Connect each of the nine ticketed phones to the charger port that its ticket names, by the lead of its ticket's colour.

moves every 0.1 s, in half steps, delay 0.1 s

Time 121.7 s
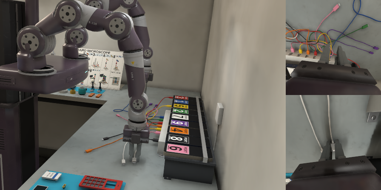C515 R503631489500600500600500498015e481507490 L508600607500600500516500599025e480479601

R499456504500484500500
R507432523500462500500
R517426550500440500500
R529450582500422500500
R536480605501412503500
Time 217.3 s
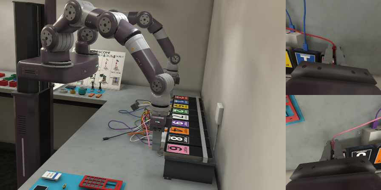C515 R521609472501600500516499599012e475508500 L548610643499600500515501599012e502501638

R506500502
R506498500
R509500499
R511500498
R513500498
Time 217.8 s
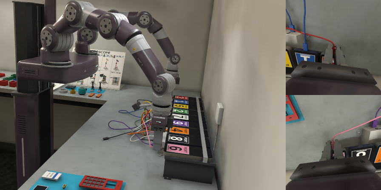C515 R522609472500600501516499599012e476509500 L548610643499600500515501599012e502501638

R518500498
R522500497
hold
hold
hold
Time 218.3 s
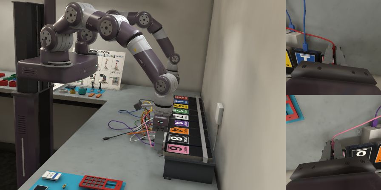C515 R523609472499600501516500599012e477510500 L548610643499600500515500599012e502501638

R513500498
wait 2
R518500498
R522500497
hold
R520500496
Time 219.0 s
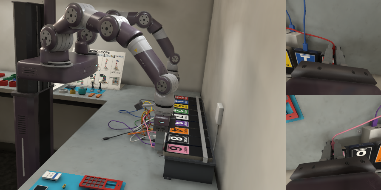C515 R523609472499600501516499599012e477511500 L548610643499600500515500599012e502502638

R513500498
R504500499
R500500500
R497500501
hold
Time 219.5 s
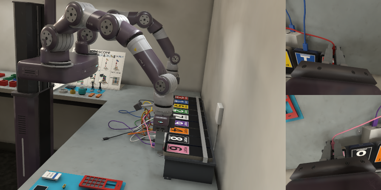C515 R523609472501600500516500599012e476509501 L548610643499600500515501599012e502501638

hold
hold
R497500501500500500510
hold
hold
hold
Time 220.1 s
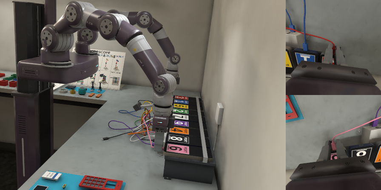C515 R523609472501600500516499599022e476509500 L548610643499600500515501599012e502501638

R497486501
R495466502500502500500
R481456519499522502500
R457462546499554502500
R438474570499578502503
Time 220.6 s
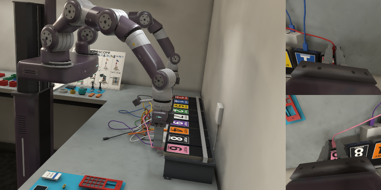C515 R520603474501600500526500597022e473500503 L548610643499600500515500599012e502501638

R430488582501592503500
R429498585501598503500
R427502585501600503500
R427502585502598501500
R426504587502600501500
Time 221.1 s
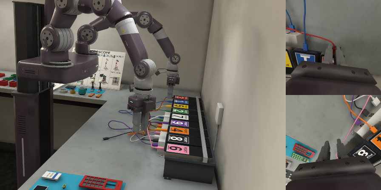C515 R502601495500600499589500546025e464487514 L548610643499600500515501599012e502501638

R427512585502600501500
R427526585501600503500
R425540584501598503500
R427548583500596500500e493520538 Le502500501
R434550575500588500500
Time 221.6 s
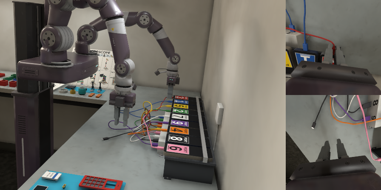C515 R483608516500600500592500461025e460486525 L548610643499600500515501599012e502501638

R442546565502576501500
R453536550502560501500
R467524535500542500500
R482512521500524500500
R493504508500510500500
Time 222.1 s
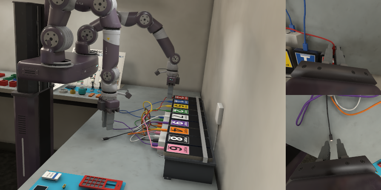C515 R471617529500600500559500419025e462491531 L548610643499600500515501599012e502501638

hold
hold
hold
hold
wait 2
R505522504
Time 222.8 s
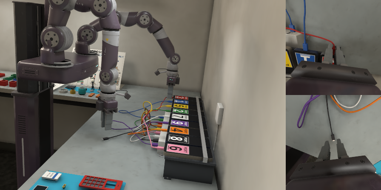C515 R471617530500600500555500417025e462491531 L548610643499600500515501599012e502501638

R508546507
R504558506500498500500
R503556503
R501540503
R500522500
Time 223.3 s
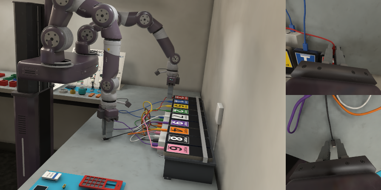C515 R472628531499600500556500417025e464502532 L548610643499600500515501599012e502501638

R500508500
hold
hold
R500502500500500500475
hold
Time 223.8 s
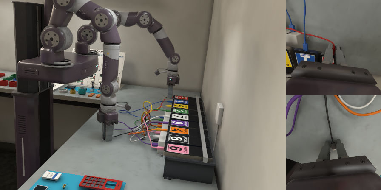C515 R472631532500600500556500417025e463505533 L548610643499600500515501599012e502501638

hold
hold
R498498499
R499480496502492501500
R502458488502480501500
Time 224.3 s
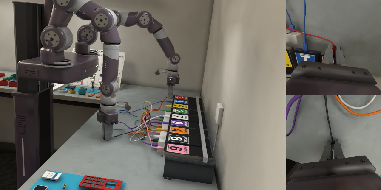C515 R472630531500600500558500418012e461504532 L548610643499600500516501599012e502501638

R510442463500452500500e501444471 Le498502499
R515438437500426500500e498444455 Le496502499
R518444422500412500500e485454451 Le496502499
R517454419499412502500
R521462427497418501500
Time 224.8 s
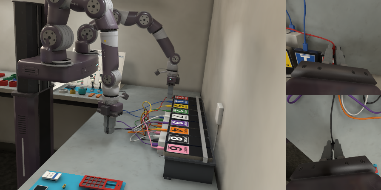C515 R476616516500600501594500466012e458491523 L548610643499600500515501599012e502502638

R525468434497428501500
R528476444500436500500
R531480452500442500500
R536482455500444500500
R540482457498446499500
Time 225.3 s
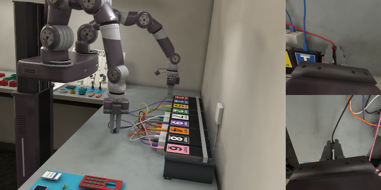C515 R484609502500600501597500524012e458489516 L548610643499600500515501599012e502502638

R540484459498446499500
R541486459498446499500
R544486458500446500500
R546486459500446500500
R546486463500446500500
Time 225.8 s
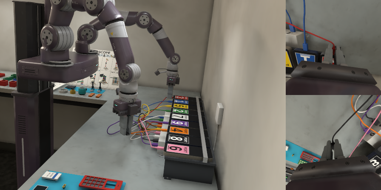C515 R495606492500600500575500566012e462491511 L548610643499600500515501599012e502501638

R548488470498446499500
R555492483498446499500
R561496495498446499500
R564500511499452497500
R562504523501460498500
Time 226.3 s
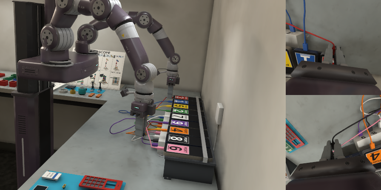C515 R510604489500600500536501593012e469495510 L548610643499600500515501599012e501501638

R561510527501466498500
R557516524501472498500
R545520516499482497500
R530520506
R515514501
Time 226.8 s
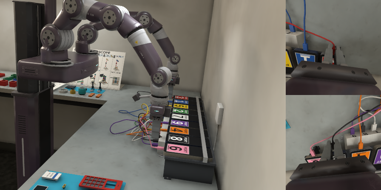C515 R522609493500600499516501599012e476503513 L548610643499600500515501599012e501501638

R504504499501500498500
hold
hold
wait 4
R503500499
R504498499
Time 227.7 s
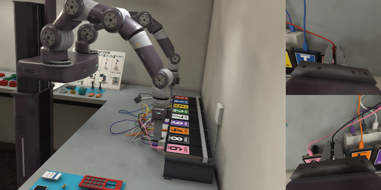C515 R523609493501600500516500599012e477504513 L548610643499600500515501599012e502501638

R507498498
R507498498
R507498498
R509498499
R511500498
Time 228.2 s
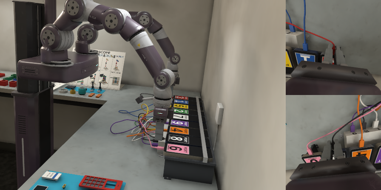C515 R525609493501600500516500599012e477505513 L548610643499600500515501599012e502502638

R513500498
R516500497
R520500496
hold
hold
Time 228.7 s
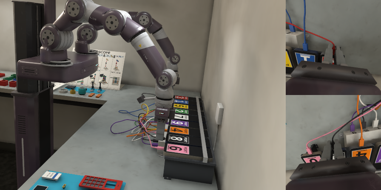C515 R526609493499600500517500599012e478506513 L548610643499600500515501599012e502502638

hold
R514500496
hold
hold
R516500497
R520500496
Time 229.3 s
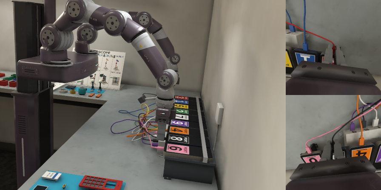C515 R526609493500600500516500599012e479506513 L548610643499600500515501599012e502502638

hold
R518500496
R511500498
R503500499
R498500499
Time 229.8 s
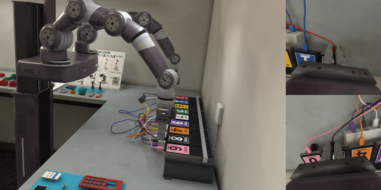C515 R526609493500600500516500599012e478506513 L548610643499600500515501599012e502502638

R496500501
hold
hold
hold
L504498501
L502498501
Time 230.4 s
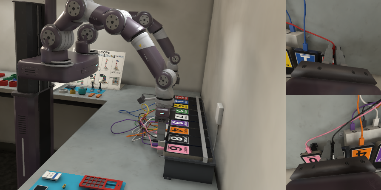C515 R526609493502600499516500599012e478505513 L548610643499600500515501599012e501501638

L497498501
L496498501
hold
L494498500
hold
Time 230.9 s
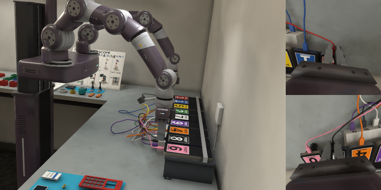C515 R526609493501600500516500599012e478505513 L548610643500600500515500599012e501500638

hold
R494500500500500500510 L494498500500500500510
hold
hold
hold
R500488500 L499490502
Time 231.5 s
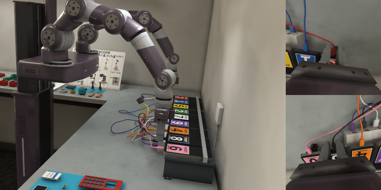C515 R526609493501600500516500599022e477505513 L547610643500600500515500599022e501500638

R497470501e492490504 L497472501
R483452507499500502500 L482452498
R461438516 L455438491
R439438530 L429438484
R421452541502500501500 L410452478
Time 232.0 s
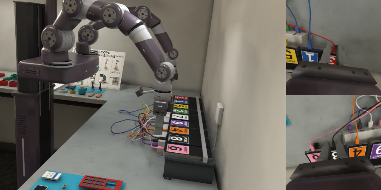C515 R523601494501600499516501599022e473497515 L544601642500600500515500599022e497492638

R418468542501500503512 L407468477501500503512
R426476536 L419476479
R444482527501500503515 L438484483499500502519
R461488521 L455488489
R476492513 L473492493
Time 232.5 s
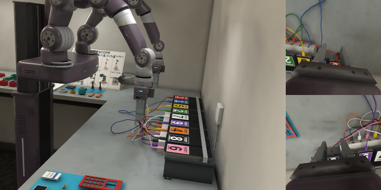C515 R504592504500600500516500599045e460482521 L522593637500600500515500599046e484476634

R487496506e495498502 Le503492499
hold
L497500501
hold
hold
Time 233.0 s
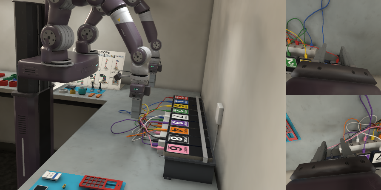C515 R502592505500600500516500599045e459482521 L520592636500600500515500599046e484475634

hold
L498498499
hold
L501498498
hold
L498498499
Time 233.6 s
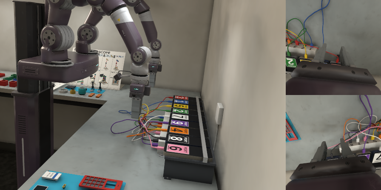C515 R502592505500600500516500599045e459482521 L520592636500600500515500599046e484475634

hold
hold
R511502512500500500481e504512508 Le492506499
R525506525
R543512542
R555516555
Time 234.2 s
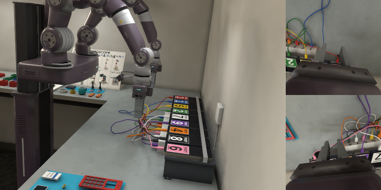C515 R507593510499600500516500599026e462485524 L520592636500600500515500599046e483476634

R563524564
R563528564
R551534554
R538538538
R522534522
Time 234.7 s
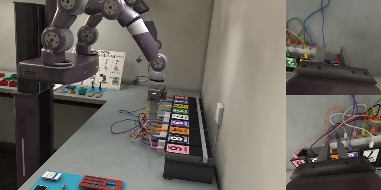C515 R521601524499600500516501599026e473494530 L520592636500600500515500599046e483476634

R511524512501498498500
R502512505
R499504502
R498500499
hold
hold
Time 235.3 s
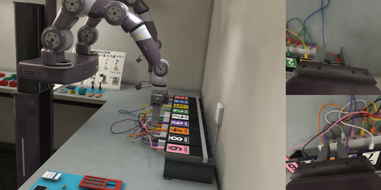C515 R522605525500600500516500599026e475497531 L520592636500600500515500599046e483476634

hold
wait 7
R498516499
R498536499
R498554499500502500500
R500560500
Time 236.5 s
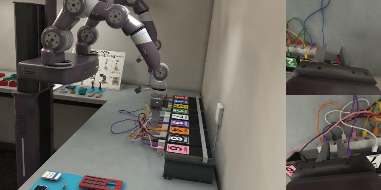C515 R522612525499600500516500599026e477502531 L520592636500600500515500599046e483476634

R500564500
R500560500
R498548499
R500532500
hold
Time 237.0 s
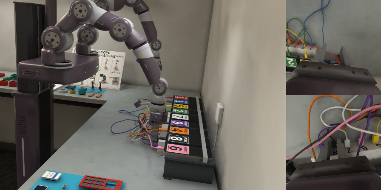C515 R523626525499600500516500599026e480513530 L520592636500600500515500599046e483476634

R500502500
hold
R497500501500500500474
hold
R498498499
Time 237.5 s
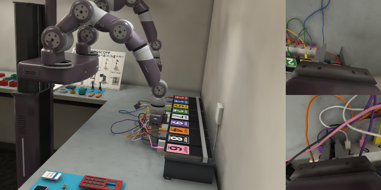C515 R523626526499600500516500599015e481514531 L520592636500600500515500599046e483476634

hold
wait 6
R503498499
R507498498
R511498498
R516498495
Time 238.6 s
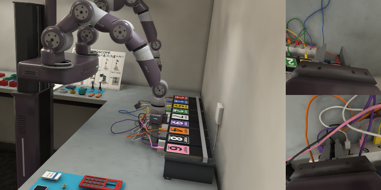C515 R523626526498600500516500599015e481515530 L520592636500600500515500599046e483476634

R521498494
R523498495499500496500
hold
hold
hold
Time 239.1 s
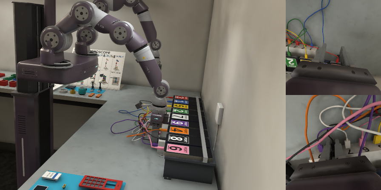C515 R523626525497600500516500599015e482515530 L520592636500600500515500599046e483476634

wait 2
R511498498
R505498498
R498498499
R496498501
R494498500
hold
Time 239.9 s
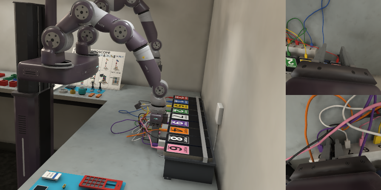C515 R523626525499600500516500599015e481514531 L521592636500600500515500599046e483476634

hold
hold
hold
R494496500500500500510
hold
hold
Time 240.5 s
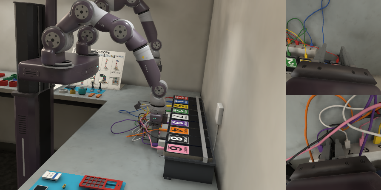C515 R523626525500600500516500599025e480513530 L520592636500600500515500599046e483476634

hold
R500488500
R500468500
R498440499
R496412501
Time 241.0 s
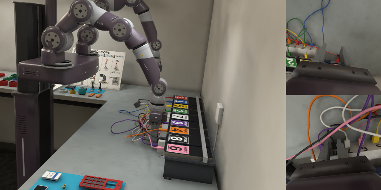C515 R523622525500600500516500599025e479508531 L520592636500600500515500599046e483476634

R489392501500500500510
R480388504
R465402505501500503515
R449428508e449440508
R445454507499500502505e451458507
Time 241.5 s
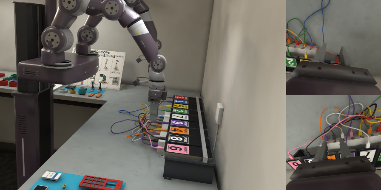C515 R518597526500600500516500599040e468488532 L520592636500600500515500599046e483476634

R454470505
R472482503
R487494502
hold
hold
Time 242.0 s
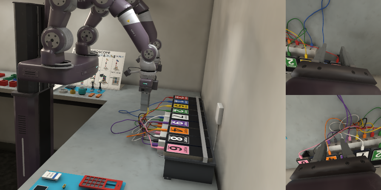C515 R510591527500600500516500599045e462484533 L520592636500600500515500599046e483476634

hold
hold
hold
hold
hold
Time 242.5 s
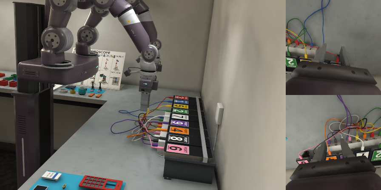C515 R510591527500600500516500599045e462484533 L520592636500600500515500599046e483476634

hold
hold
hold
hold
hold
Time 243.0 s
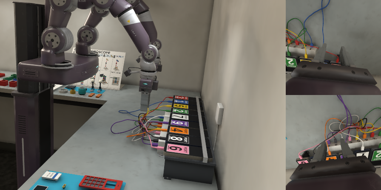C515 R510591527500600500516500599045e462484533 L520592636500600500515500599046e483476634

done
